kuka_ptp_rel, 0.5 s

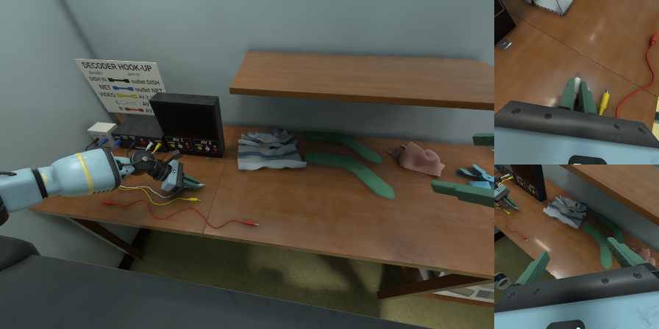R joints 38 69 20 140 -94 80 -6, 408 -308 365, 69 40 -60, 68 -65 34, 110. L joints 88 59 -94 86 -56 39 -70, 532 270 20, 23 -65 -73, -94 -33 0, 11. Torso joints 449. Base. Head 9 47. Camera 168 12 563, 68 10 -73, 15 -99 0

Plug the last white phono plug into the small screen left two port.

R: PTP_REL {A1 0.09, A2 0.07, A3 -0.19, A4 -0.06, A5 -0.04, A6 -0.10, A7 0.00}
L: PTP_REL {A1 10.28, A2 2.80, A3 -7.35, A4 9.08, A5 -16.27, A6 -9.82, A7 32.27}
L: GRIP(0.0)
